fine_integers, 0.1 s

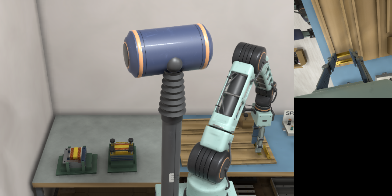R 439 -302 66, 0 0 -100, 100 -1 0, 51. Base. Camera -963 244 1170, 85 -4 -52, -6 -100 -1
43883,-30245,6638,-22343,-22015,-4,5080,0,0,0

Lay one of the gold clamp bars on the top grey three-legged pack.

43882,-27852,10779,-22325,-22014,2,4190,-3,-11,0
